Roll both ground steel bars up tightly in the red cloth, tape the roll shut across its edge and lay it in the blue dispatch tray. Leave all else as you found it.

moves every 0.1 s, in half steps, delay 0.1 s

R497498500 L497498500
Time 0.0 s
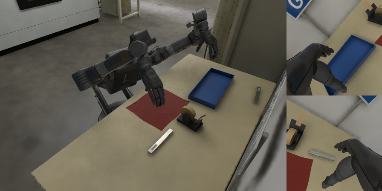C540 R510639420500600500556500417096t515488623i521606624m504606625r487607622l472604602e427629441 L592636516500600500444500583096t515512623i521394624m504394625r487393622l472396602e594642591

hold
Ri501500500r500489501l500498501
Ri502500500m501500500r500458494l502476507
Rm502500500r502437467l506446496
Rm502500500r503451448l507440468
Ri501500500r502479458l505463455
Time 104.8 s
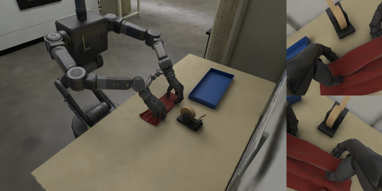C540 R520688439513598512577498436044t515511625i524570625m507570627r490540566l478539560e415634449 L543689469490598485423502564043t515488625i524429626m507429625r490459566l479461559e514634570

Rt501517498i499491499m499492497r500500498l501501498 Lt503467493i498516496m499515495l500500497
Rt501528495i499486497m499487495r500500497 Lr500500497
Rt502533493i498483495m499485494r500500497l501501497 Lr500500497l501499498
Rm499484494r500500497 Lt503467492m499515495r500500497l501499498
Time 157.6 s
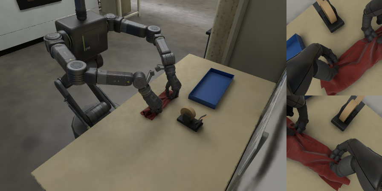C540 R513686448495597524584517448004t516540621i523559624m506560623r490542556l478542551e416625448 L537686475476597500434484573001t517457621i523442624m506440622r490459558l479459552e515628571

R504498499496500496500t500502500i500499500m500500501 L501504499496500496500i500502500r500499499l500499499
R504498499t500504499i500498500m500498500 L501502499499500499500t500497500m500499502
R506498497501500501500t501507498i500496499m500496499 L501502499504500501500i500501500m500499502r500499499
R506496497504500504500 L501500499507500504500t500496499i500502500m500500501r499499499
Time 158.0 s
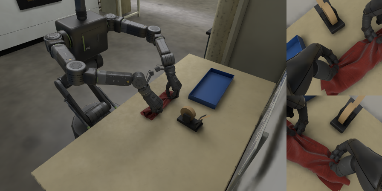C540 R514686447497598522584514448001t516541622i523557624m506558623r490543556l478542551e417625448 L538686474478597498433486573000t516456621i523443624m506442622r490458557l478458551e515628570

R503494497 L500498500t500496498i499503499m500500501
R500492500t500505499i499497500m500498500 L499494501t500495498i499504499m500500501r500499500
R497488503i499497499 L497492503t500495499
Ri499496499m500498500 L497492503t500497499i500503499m500499501
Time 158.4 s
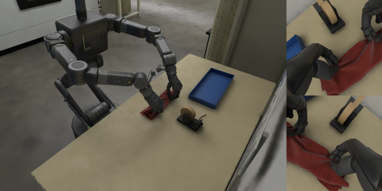C540 R515686447495597524584517448000t516544622i523557624m506556623r490543556l478542551e418625449 L538685474476597501434483573000t516456621i523443624m506443622r490457556l478458551e514627569

R497494500t500506498i500495499m500498500 Lt500501501i500501500m500498501
Lt500502501m500498501
Rm500497499 Lr500500501l501500501
Rt501507498i499494498
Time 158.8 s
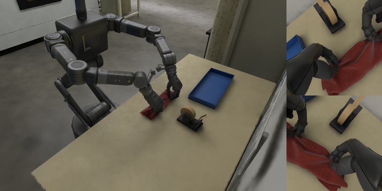C540 R515685447495597524584517448000t516544622i524556625m506555623r490543556l478542551e418625449 L538685474476597501434483573000t516457622i523443624m506441624r490457556l478458551e515627569

Ll500501501
hold
Rt500508497m500497499
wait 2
R500496500 L503496497r500501501
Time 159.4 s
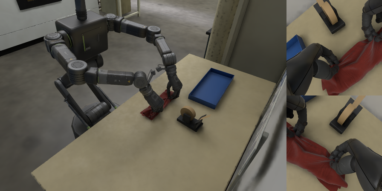C540 R515685447495597524584517448000t516544622i524556625m506555624r490543556l478542551e418625449 L538685474476597501434483573000t516458622i523444624m506441624r490457557l478459552e515627569

R501496499m499496499 L508496491
R503498497 L511498489
R504500496 L513500490
R504500496i499493498 L513500490
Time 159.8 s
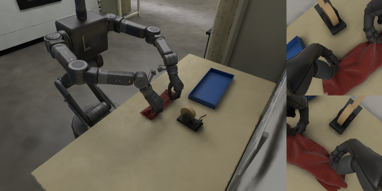C540 R516685446495597524584517448000t516544622i524556625m506554624r490543556l478542551e419625450 L540685472476597501434483573001t516458622i523444624m506441624r490458558l478459552e513627566

R504500499 L513500490
R501500499 L511500491
R501502499 L508502491t500499500m500501500
Lt500498499i500501500r499499499
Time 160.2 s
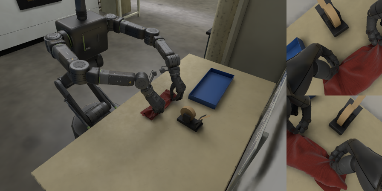C540 R517685446495597524584517448000t516543623i524555625m505554624r490543556l478542551e420625451 L543685470476597501434483573000t516458622i523444624m506441624r490458558l478459552e511628562

Lt499501502i501501501m500502501r500502508l501502507
Rt501509497 Li501502501r500502508
Lt499501502i500503501m500503501
Lt500496500i500505500m500504500
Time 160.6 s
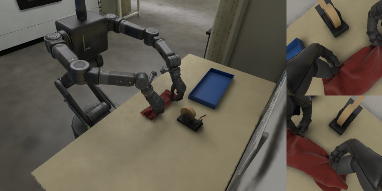C540 R517686446495597524584517448000t516544623i524556625m505554624r490543556l478542551e420626451 L543686470476597501434483573000t515459624i524446626m506443625r490460565l479461559e511628562

Rm500496498 Lt500495500i500505500m500504500
Li500506499m500504500
Lt500496499m500504500
Lt500496499m500505500
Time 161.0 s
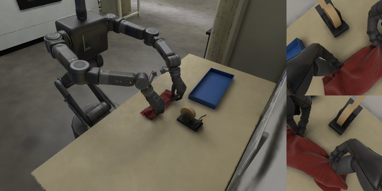C540 R517686445495597524584517448000t516544623i524556625m506554624r490543556l478542551e420626451 L543686470476597501434483573000t515457625i525450626m506447626r490460566l479461559e511628562

Li499504499m500505500
Lt500496499i499503499m500502499
Lt501492497i498505498m500503497r500500499
Lt502484495i497508497m500507496r500500497l500500498
Lt502481493i497509496m499509496l501500497
